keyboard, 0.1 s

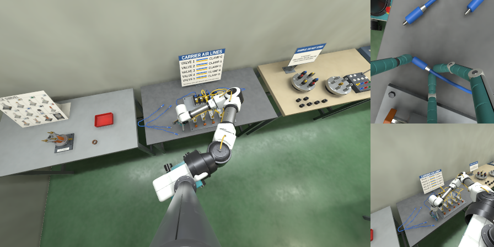R -28 1125 408, 1 100 -5, -11 5 99, 30, tips 0 -47 199, 7 4 200, -7 4 200. Base. Head -28 69. Camera 1140, 0 93 36, 100 0 0

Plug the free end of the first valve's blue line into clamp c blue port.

> d1 w1 i1 x3
